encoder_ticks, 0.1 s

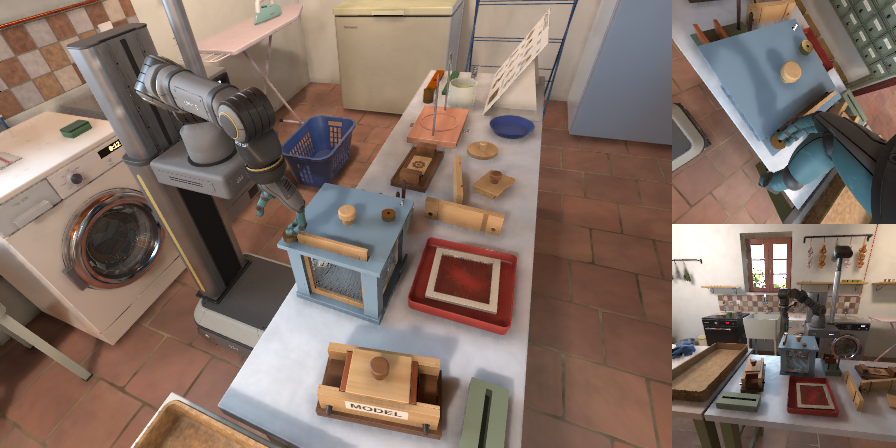R joints 58 56 57 52 -42 85 -27, 483 -281 227, -52 -9 -85, 84 15 -53, 50, tips 13 8 105, 20 70 106, 6 71 105. Torso joints 571. Base. Camera 831 -668 659, -37 64 -67, 90 42 -10
2710,2688,2695,2636,1572,3012,1739,50,13,8,105,20,70,106,6,71,105,571,0,0,2048

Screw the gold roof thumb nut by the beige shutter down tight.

2679,2752,2763,2547,1512,3090,1276,50,12,8,105,20,71,105,6,72,105,571,0,0,2048
